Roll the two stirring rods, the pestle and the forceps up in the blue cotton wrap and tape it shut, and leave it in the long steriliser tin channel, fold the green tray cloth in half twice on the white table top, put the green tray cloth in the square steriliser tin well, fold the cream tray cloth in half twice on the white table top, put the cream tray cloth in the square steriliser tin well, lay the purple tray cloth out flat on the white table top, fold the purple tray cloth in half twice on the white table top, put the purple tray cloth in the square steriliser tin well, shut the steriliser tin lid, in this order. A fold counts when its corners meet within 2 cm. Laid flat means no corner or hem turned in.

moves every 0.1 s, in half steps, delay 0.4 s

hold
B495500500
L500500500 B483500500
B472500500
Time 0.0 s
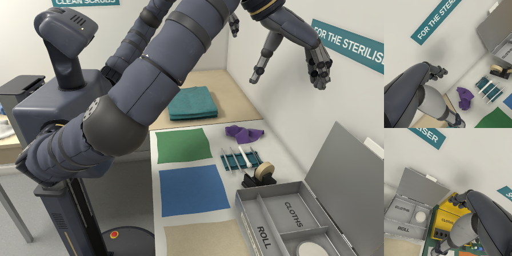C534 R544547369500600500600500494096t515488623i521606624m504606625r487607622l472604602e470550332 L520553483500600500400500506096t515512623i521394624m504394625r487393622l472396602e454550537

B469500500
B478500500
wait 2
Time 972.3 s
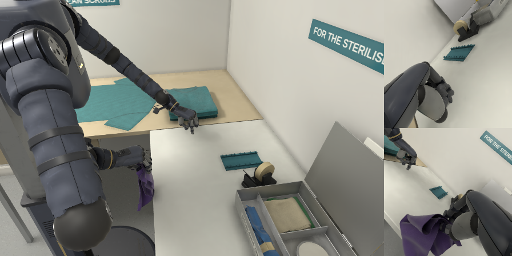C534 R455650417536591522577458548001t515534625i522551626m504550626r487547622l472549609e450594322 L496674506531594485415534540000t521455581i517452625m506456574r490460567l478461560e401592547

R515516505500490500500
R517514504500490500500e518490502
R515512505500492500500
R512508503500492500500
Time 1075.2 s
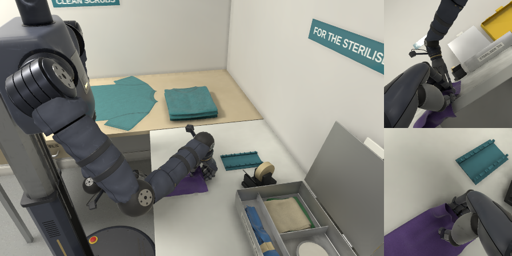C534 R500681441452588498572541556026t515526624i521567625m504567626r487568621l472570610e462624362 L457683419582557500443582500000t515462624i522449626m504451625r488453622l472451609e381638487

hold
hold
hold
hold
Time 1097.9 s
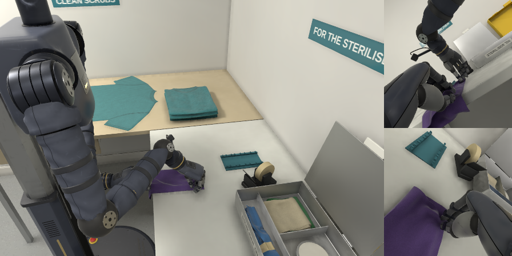C534 R499683428500600500600500506000t515538625i522552626m504550627r487547621l472549609e439632352 L453683425583556504444583497000t515462624i522450626m504451625r488453622l472451609e377637489

Lt501494498i499505498m501500500r499498500l500498500
Lt501503500i499495501m500491501r499492500l499493501
Lt500513500i499484501m500485501r499482500l499482501
Lt501516501i499481501m500483500r500481500l500480500
Lt500513500i500484500m500487499r501487500l501486499
Li500492499m500491500r501490500l501493499
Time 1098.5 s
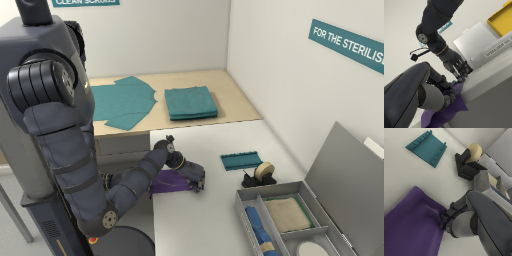C534 R499683428500600500600500506000t515538625i522552626m504550627r487547621l472549609e439632352 L453683424583556504444583497000t515461624i522449626m504450625r487452622l472450609e377638489

Lm500495500l501496499
hold
hold
Ll500499500
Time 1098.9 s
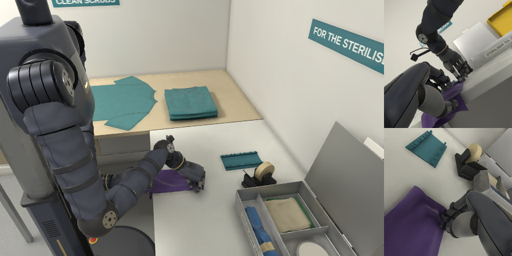C534 R499683428500600500600500506000t515538625i522552626m504550627r487547621l472549609e439632352 L453683424583556504444583497030t515476625i521430626m504432625r487433622l472430610e377638489

hold
L500502500
L500504500
L500504500
L498504500
L496504498
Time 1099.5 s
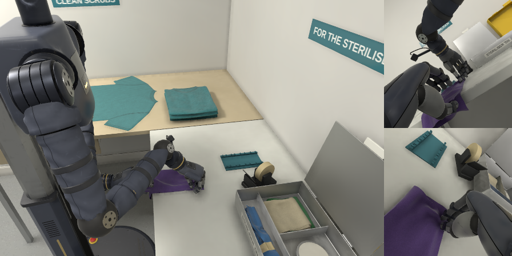C534 R499683428500600500600500506000t515538625i522552626m504550627r487547621l472549609e439632352 L453683424583556504444583497034t515478624i521429626m504428625r488428622l472426609e377638489

L492506499
L488508497
L484506498
L479504496
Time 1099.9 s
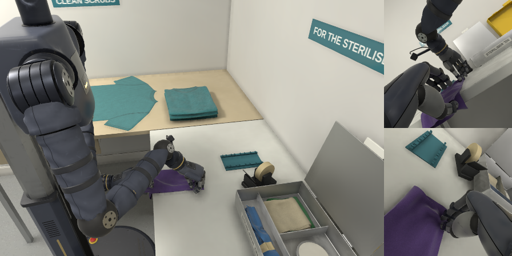C534 R499683428500600500600500506000t515538625i522552626m504550627r487547621l472549609e439632352 L453684424583556504444583497034t515478624i521429626m504428625r488428622l472426609e377638488

L476502496
L470498499
L474498501
hold
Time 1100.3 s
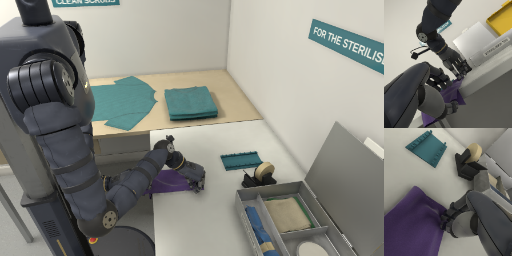C534 R499683428500600500600500506000t515538625i522552626m504550627r487547621l472549609e439632352 L450686424583556504444583497034t515478624i521429626m504428625r488428622l472426609e376638487

R500502500 L498500500
hold
hold
hold
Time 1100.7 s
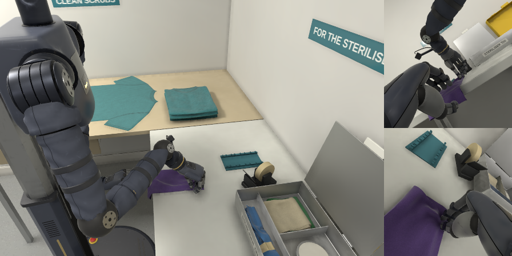C534 R499683428500600500600500506000t515538625i522552626m504550627r487547621l472549609e439632352 L444686424583556504444583497034t515478624i521429626m504428625r488428622l472426609e373637487

hold
Rt501513496i499495498m500496497r500501501l500501501
Rt501502499i499505501m500506499r499510502l497508502
R502500500t500487499i499514500m500516500r499520502l498523501
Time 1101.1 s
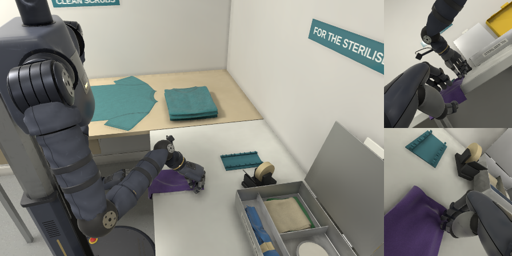C534 R499684428500600500600500506000t515538625i522552626m504550627r487547621l472549609e439632352 L444686424583556504444583497034t515478624i521429626m504428625r488428622l472426609e373637487

Rt500479499i499523499m500524499r499529501l500525500
Rt500479499r501521499
Rt500488500m500512499r501510498l501509499
Rt500496500r501502498l501505499
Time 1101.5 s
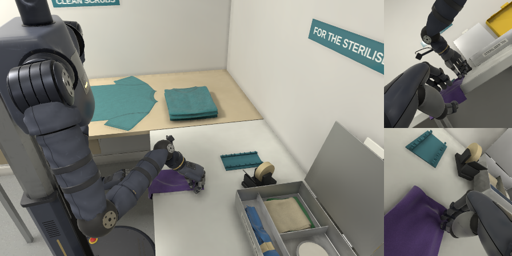C534 R499684428500600500600500506000t515538625i522553626m504552627r487550622l472551610e439632352 L444686424583556504444583497034t515478624i521429626m504428625r488428622l472426609e373637487

hold
Rr500501500
hold
hold
